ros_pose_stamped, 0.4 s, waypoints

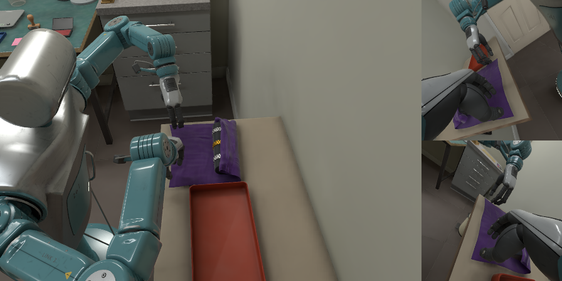R 449 -7 47, 1 4 -100, 30 95 4, 35, tips 15 22 124, 21 72 125, 4 71 126. L 445 186 47, 1 -4 -100, -32 95 -4, 34, tips 15 -22 124, 21 -71 125, 4 -72 125. Base. Camera 545 -572 717, 1 70 -71, 100 -4 -2
right_pose: {position: {x: 0.4492, y: -0.0069, z: 0.0467}, orientation: {x: 0.150, y: 0.988, z: 0.020, w: 0.002}}
right_gripper: {position: 0.0346}
right_thumb: {thumb_x: 0.0152, thumb_y: 0.0218, thumb_z: 0.1243}
right_index: {index_x: 0.0209, index_y: 0.0716, index_z: 0.1252}
right_middle: {middle_x: 0.0041, middle_y: 0.0711, middle_z: 0.1255}
left_pose: {position: {x: 0.4448, y: 0.1865, z: 0.0471}, orientation: {x: -0.163, y: 0.986, z: -0.021, w: 0.004}}
left_gripper: {position: 0.0342}
left_thumb: {thumb_x: 0.0153, thumb_y: -0.0222, thumb_z: 0.1244}
left_index: {index_x: 0.0207, index_y: -0.0711, index_z: 0.1255}
left_middle: {middle_x: 0.0037, middle_y: -0.0716, middle_z: 0.1253}
base: {forward: 0.0000, left: 0.0000, turn_left: 0.000}

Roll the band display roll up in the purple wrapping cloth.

right_pose: {position: {x: 0.4494, y: -0.0095, z: 0.0168}, orientation: {x: 0.150, y: 0.988, z: 0.020, w: 0.002}}
right_gripper: {position: 0.0343}
right_thumb: {thumb_x: 0.0154, thumb_y: 0.0218, thumb_z: 0.1243}
right_index: {index_x: 0.0209, index_y: 0.0715, index_z: 0.1249}
right_middle: {middle_x: 0.0041, middle_y: 0.0714, middle_z: 0.1256}
left_pose: {position: {x: 0.4441, y: 0.1837, z: 0.0169}, orientation: {x: -0.163, y: 0.986, z: -0.021, w: 0.004}}
left_gripper: {position: 0.0336}
left_thumb: {thumb_x: 0.0154, thumb_y: -0.0225, thumb_z: 0.1247}
left_index: {index_x: 0.0207, index_y: -0.0712, index_z: 0.1255}
left_middle: {middle_x: 0.0038, middle_y: -0.0712, middle_z: 0.1253}
base: {forward: 0.0000, left: 0.0002, turn_left: 0.000}
